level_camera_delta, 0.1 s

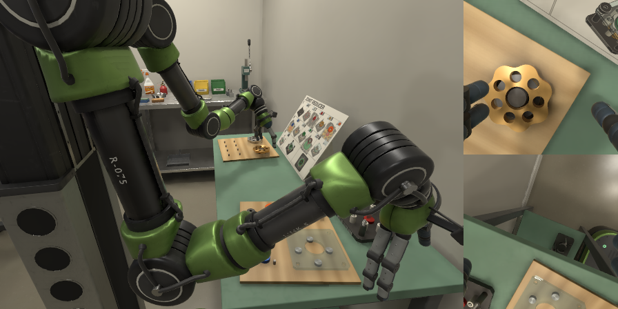R 279 344 307, 17 98 0, -84 15 -51, 126, tips 0 -75 146, 12 74 147, -12 74 147. L 159 439 1137, 15 98 16, 54 5 -84, 95, tips 0 57 146, 12 -55 147, -12 -56 146. Base. Camera 515, -1 41 91, 100 3 0

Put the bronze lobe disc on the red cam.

R500500500500500500500t500500500i500500500m500500500 L488510525481476513500t500500500i500500500m500500500
